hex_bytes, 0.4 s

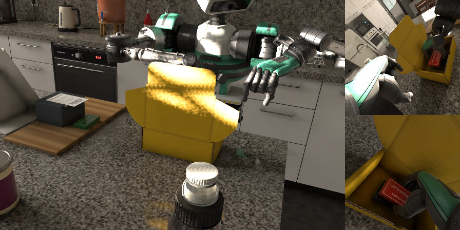R 54 432 845, -1 100 0, -34 0 -94, 47, tips 16 14 125, 21 76 125, 4 76 125, -13 76 121, -28 90 109. L 243 285 789, -24 97 -11, 87 26 41, 43, tips 15 -7 124, 15 -86 126, 6 -44 74, -10 -40 66, -21 -39 60. Base. Camera 474, 2 40 92, 100 -5 0

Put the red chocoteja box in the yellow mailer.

8088038487F581A7FCA988017D98078018158068008008008008008008008008008008008008008008008B9800800800800800800800800800800800800800800800800800800
